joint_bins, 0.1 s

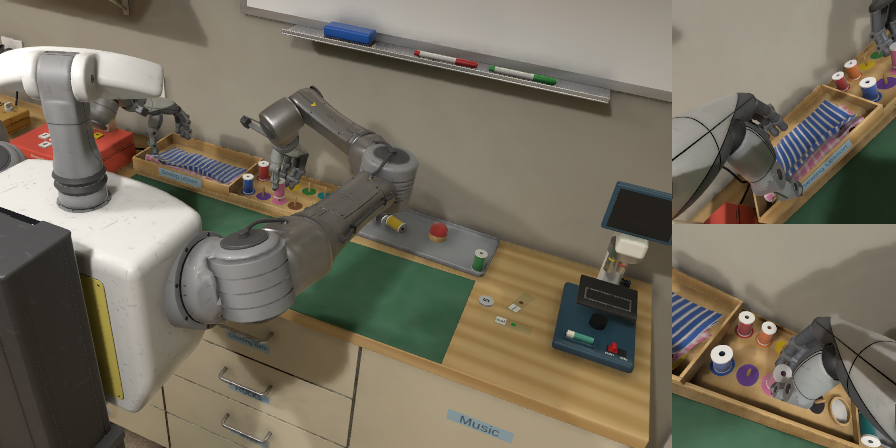R joints 83 29 -69 72 -118 71 -109, 712 50 67, -11 18 -98, 99 -9 -12, 21, tips 16 32 134, 24 69 135, 7 69 135, -11 65 131. L joints 101 83 -121 117 42 -26 75, 672 339 118, 13 -3 -99, -96 23 -14, 77, tips 11 -4 134, 25 -97 135, 6 -98 135, -12 -98 131. Torso joints 613. Base. Camera -465 -562 851, 77 30 -56, 40 -91 7

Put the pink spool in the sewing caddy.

128 128 128 128 128 128 128 14 128 128 128 128 128 128 128 128 128 128 128 128 128 128 128 128 128 128 128 189 128 128 128 128 128 128 128 128 128 128 128 128 128 128 128 128
